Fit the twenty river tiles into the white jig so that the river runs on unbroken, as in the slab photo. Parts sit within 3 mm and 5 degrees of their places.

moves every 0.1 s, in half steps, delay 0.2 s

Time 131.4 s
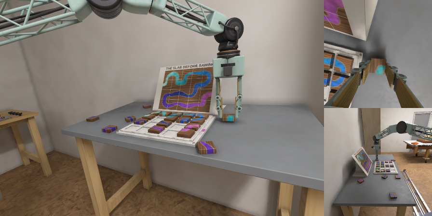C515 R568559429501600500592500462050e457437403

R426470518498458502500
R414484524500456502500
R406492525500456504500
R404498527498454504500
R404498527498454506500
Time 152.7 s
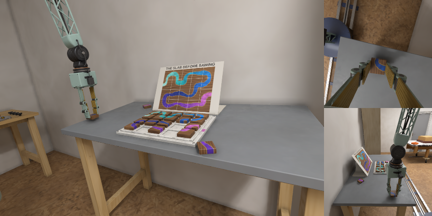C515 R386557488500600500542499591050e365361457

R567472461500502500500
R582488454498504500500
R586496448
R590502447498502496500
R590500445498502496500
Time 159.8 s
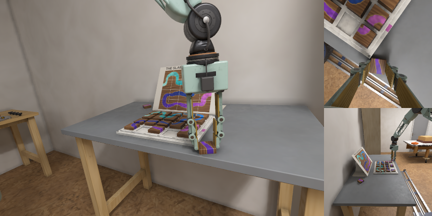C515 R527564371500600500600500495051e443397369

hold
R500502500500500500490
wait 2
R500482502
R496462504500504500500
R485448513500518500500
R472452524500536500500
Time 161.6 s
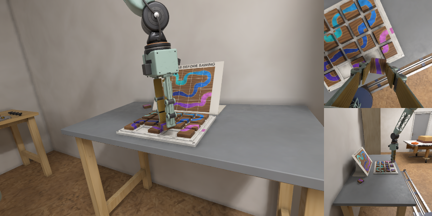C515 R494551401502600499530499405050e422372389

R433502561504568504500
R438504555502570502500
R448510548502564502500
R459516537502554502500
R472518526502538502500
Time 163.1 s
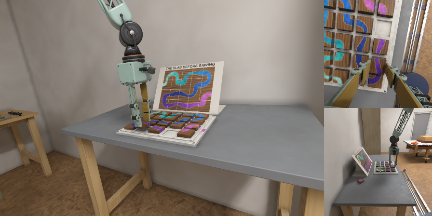C515 R471558420500600500450500414050e417370403

R500510500
R500508500500500500510
R500504500500500500504
hold
hold
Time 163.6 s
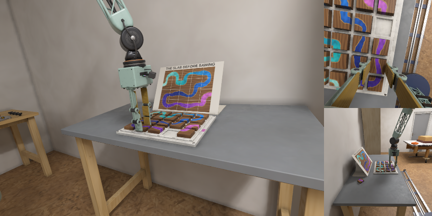C515 R471561420500600500450500414053e419372403

hold
hold
R500486500
R498472502
R489462515500496500500
R479462535500490500511
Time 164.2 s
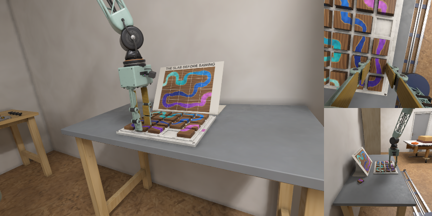C515 R471558420500600500450500414055e417370403

R468468556500484500500
R461478571500482500500
R453490585500480502500
R453498595500478502500
R458500601502478502500
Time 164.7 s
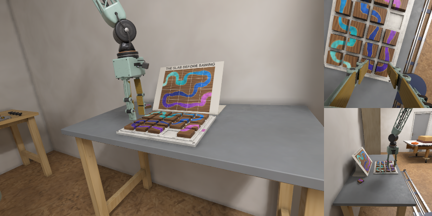C515 R462551436501600500463500407066e407364413

R462500603502480502500
R468500606502480502500
R476500608502480500500
R484502609504480500500
R488502609504478502500
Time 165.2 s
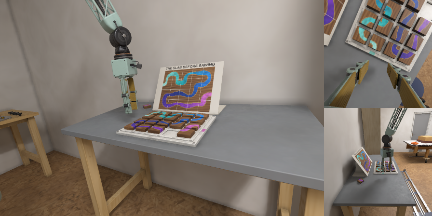C515 R452551464501600498482498402066e399366431

R498500610504478502500
R504500611504480502500
R510502609504480500500
R518502610504480500500
R524502608504480500500
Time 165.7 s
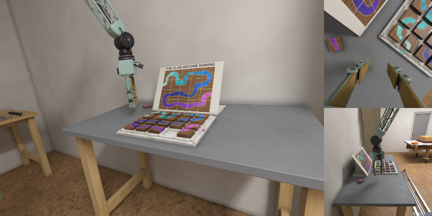C515 R451551494500600498502498400066e396374448

R532502607504478498500
R536508605504478498500
R541514599506480498500
R540522585506480498500
R533522565504482498500
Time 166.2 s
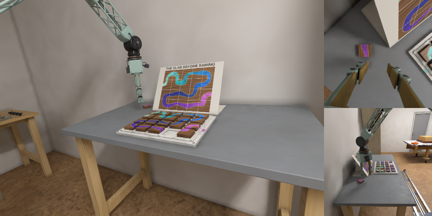C515 R459552523499600498522498402066e398389462

R525520542504488498500
R516516523
R509508509506498496500
R504504502
R500498498502500498500
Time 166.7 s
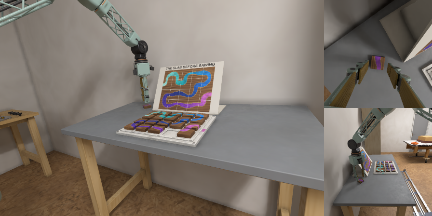C515 R465557534499600499531499405066e401398468

hold
hold
R502522500
R502542502
R502542502
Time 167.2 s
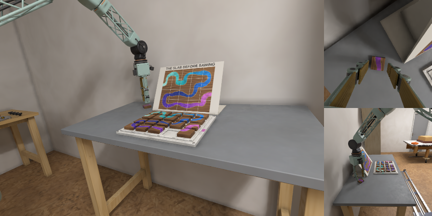C515 R465558534500600500531500405066e401398468

R500520500500500500479
R498506498
R500506500
hold
hold
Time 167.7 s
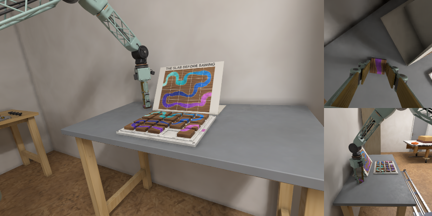C515 R465564534500600499531500405051e403402470

hold
hold
R498482498502498500490
R496462494
R489448481500490500500
R482450469498480500500
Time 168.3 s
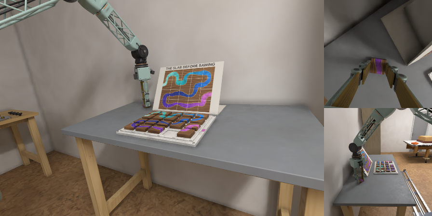C515 R464560533500600501532500405051e402399468

R472460448498470502500
R463472431498462502500
R458488417498458502500
R457496406498458502500
R461498401496458502500
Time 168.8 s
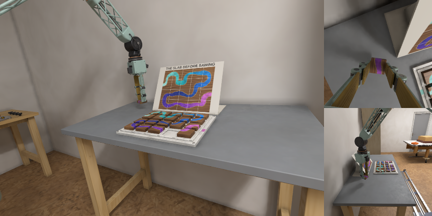C515 R456551518501600501559500419050e396383458

R466498399496460504500
R470500399496460504500
R476500398496458504500
R484500394496458502500
R492500393496458502500
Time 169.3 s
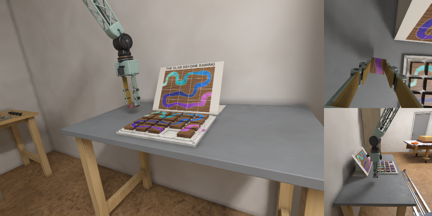C515 R448551490501600502586500449050e395370444

R500500394496458502500
R508500394496460502500
R516500395496460502500
R526500398496460500500
R534500400496458500500
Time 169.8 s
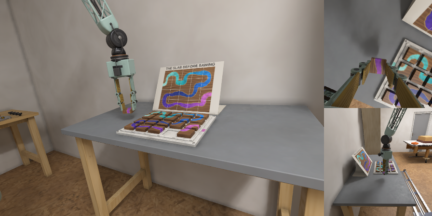C515 R448551461500600502599500486050e399364428

R543500403496458500500
R551500406494460500500
R559500410496460500500
R567500415496458498500
R572500419496458498500
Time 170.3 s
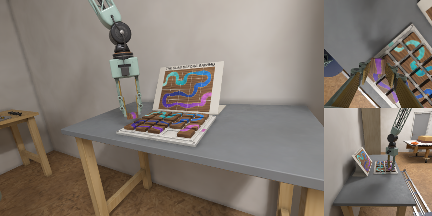C515 R460551436499600501597500526050e407364411

R574500423496460498500
R580502428498460498500
R585502432498458498500
R587500436498458496500
R580504444498460496500
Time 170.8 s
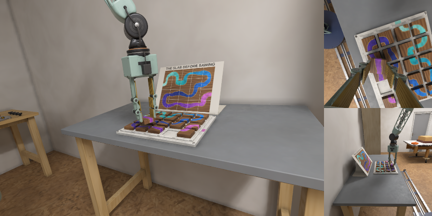C515 R481551415498600501578501562050e418369397

R574508453498462496500
R559514466496466496500
R544520475498474496500
R527520486498484496500
R513516493498492496500
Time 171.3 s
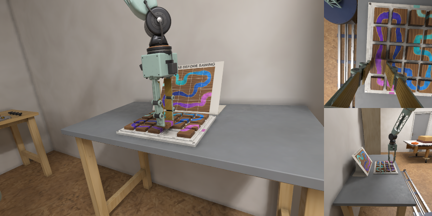C515 R499554404498600500553500585050e427377390

hold
R502500500
hold
hold
R500512502
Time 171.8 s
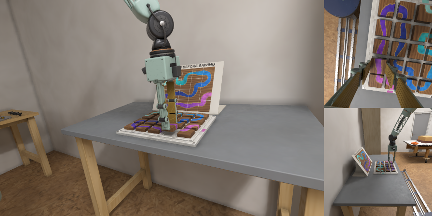C515 R500556403500600500550500586050e428379390

R500522502
R500524500
R500518500
R500512500
R500508500500500500510
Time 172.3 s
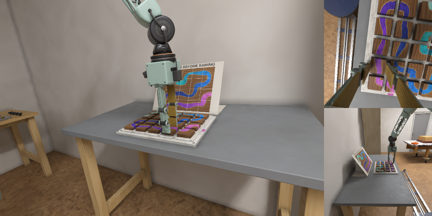C515 R500560403500600500550500586050e430381391

R500502500500500500504
hold
hold
hold
hold
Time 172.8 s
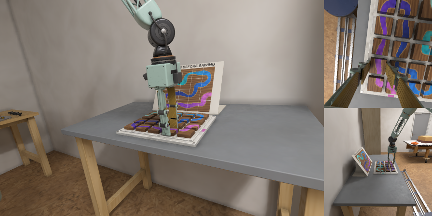C515 R500561403500600500550500586055e431382391

R500482500
R500462500
R496436496
R493422489500500500540
R487406481500500500540
R484400475500500502540
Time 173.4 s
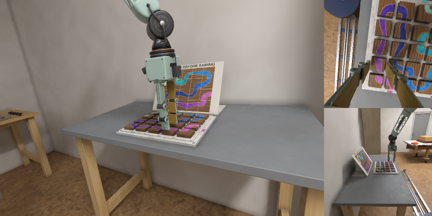C515 R500551403501600500550500586055e424374389

R484408471500500502538
R484422473
R488446479
R493464487
R497484492
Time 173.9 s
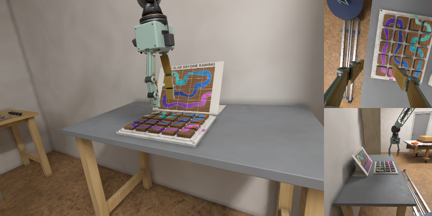C515 R496527396502600500550499586100e410359383

hold
hold
hold
hold
hold
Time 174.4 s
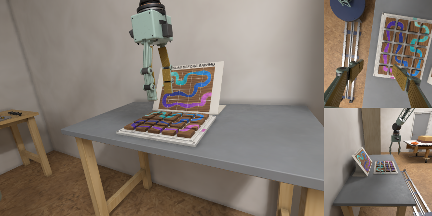C515 R495524394501600500550500586100e410359382

hold
hold
hold
hold
hold
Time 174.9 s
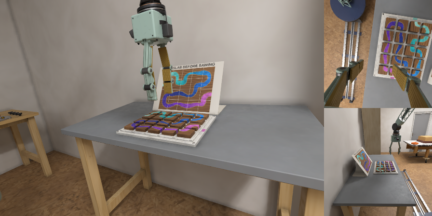C515 R495524394500600500550500586100e410359383

hold
hold
hold
hold
hold
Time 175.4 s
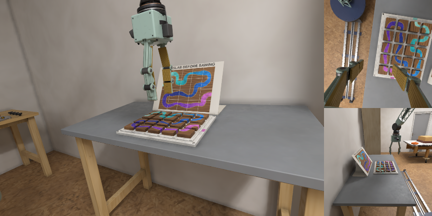C515 R495524394500600500550500586100e410359383

done
